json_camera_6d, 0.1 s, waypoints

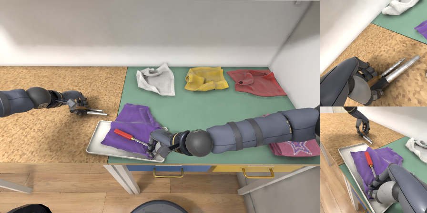R -36 170 576, -40 73 55, -49 -68 54, 0, tips 14 40 125, 21 50 125, 4 48 126, -13 47 122, -28 49 109. L -368 12 725, 0 61 79, -20 78 -60, 30, tips 16 -24 124, 21 -70 126, 4 -69 125, -13 -68 122, -27 -66 110. Base. Head 5 52. Camera 1401, 0 -62 -79
{"right": {"position": [-0.036, 0.170, 0.576], "rotation": [-0.772, 0.053, -0.634, -0.491, -0.683, 0.540], "gripper": 0.000, "thumb": [0.014, 0.040, 0.125], "index": [0.021, 0.050, 0.125], "middle": [0.004, 0.048, 0.126], "ring": [-0.013, 0.047, 0.122], "little": [-0.028, 0.049, 0.109]}, "left": {"position": [-0.368, 0.012, 0.725], "rotation": [0.980, 0.156, -0.123, -0.199, 0.776, -0.598], "gripper": 0.030, "thumb": [0.016, -0.024, 0.124], "index": [0.021, -0.070, 0.126], "middle": [0.004, -0.069, 0.125], "ring": [-0.013, -0.068, 0.122], "little": [-0.027, -0.066, 0.110]}, "base": [0.000, 0.000, 0.000], "head": [0.086, 0.906]}

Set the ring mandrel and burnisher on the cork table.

{"right": {"position": [-0.036, 0.170, 0.575], "rotation": [-0.780, 0.049, -0.624, -0.480, -0.688, 0.545], "gripper": 0.000, "thumb": [0.017, 0.063, 0.116], "index": [0.019, 0.038, 0.121], "middle": [0.005, 0.041, 0.123], "ring": [-0.013, 0.048, 0.122], "little": [-0.028, 0.050, 0.109]}, "left": {"position": [-0.368, 0.011, 0.725], "rotation": [0.980, 0.156, -0.124, -0.199, 0.776, -0.598], "gripper": 0.017, "thumb": [0.016, -0.026, 0.124], "index": [0.021, -0.069, 0.125], "middle": [0.004, -0.069, 0.125], "ring": [-0.013, -0.068, 0.122], "little": [-0.027, -0.065, 0.110]}, "base": [0.000, 0.000, 0.000], "head": [0.075, 0.899]}
